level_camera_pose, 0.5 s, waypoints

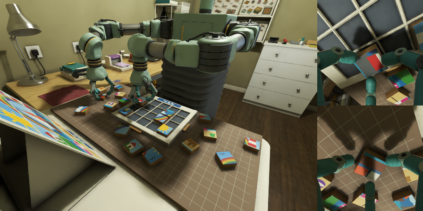R -279 343 652, 0 100 1, 12 -1 99, 56, tips 0 -36 139, 31 18 139, -31 18 138. L -68 332 595, 1 100 1, -58 2 -82, 44, tips 0 28 132, 28 -14 132, -28 -14 132. Base. Camera 377, 2 52 86, 100 -4 0
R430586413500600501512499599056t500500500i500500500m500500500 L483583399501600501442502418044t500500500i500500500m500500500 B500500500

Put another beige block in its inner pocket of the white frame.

R430587413500600501512499599050t500503496i498499496m502499496 L483585399501600501443502418030t500496498i489504495m512505494 B501499500
